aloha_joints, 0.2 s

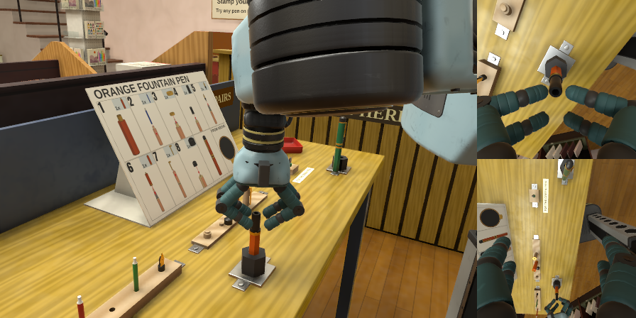R joints 45 109 -7 141 -51 102 62, 250 -299 330, 0 0 -100, -97 26 0, 112, tips 19 -66 131, 19 66 131, -19 66 131, -19 -66 131. L joints 93 43 -107 126 -97 76 -85, 352 111 99, 0 0 -100, -98 -19 0, 17, tips 19 17 109, 19 -17 109, -19 -16 109, -19 16 109. Torso joints 783. Base. Camera 305 626 397, 15 -93 -34, -98 -17 4
[1.628, 0.744, -1.876, 2.199, -1.699, 1.330, -1.491, 0.15, 0.019, 0.017, 0.109, 0.019, -0.017, 0.109, -0.019, -0.016, 0.109, -0.019, 0.016, 0.109, 0.780, 1.903, -0.129, 2.467, -0.884, 1.773, 1.075, 1.00, 0.019, -0.066, 0.131, 0.019, 0.066, 0.131, -0.019, 0.066, 0.131, -0.019, -0.066, 0.131, 0.783, 0.000, 0.000, 0.000]

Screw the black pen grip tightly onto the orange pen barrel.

[1.599, 0.734, -1.853, 2.222, -1.719, 1.351, -0.817, 0.15, 0.019, 0.017, 0.109, 0.019, -0.016, 0.109, -0.019, -0.017, 0.109, -0.019, 0.016, 0.109, 0.782, 1.904, -0.133, 2.469, -0.886, 1.771, 1.075, 1.00, 0.019, -0.066, 0.131, 0.019, 0.066, 0.131, -0.019, 0.066, 0.131, -0.019, -0.066, 0.131, 0.784, 0.000, 0.000, 0.000]
